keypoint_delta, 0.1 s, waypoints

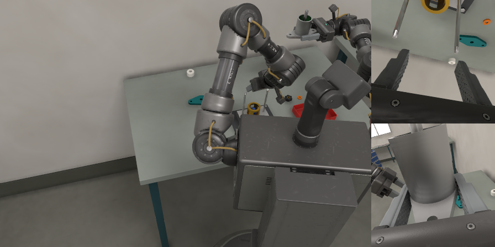R 440 815 1213, -97 0 -23, -23 0 97, 58. L 257 949 1043, -19 79 59, -95 0 -30, 66. Base. Camera 1172, -3 74 67, 100 4 0

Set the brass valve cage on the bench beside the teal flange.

R499499501498501508501501490 L508544488506496514509496503 B500500500
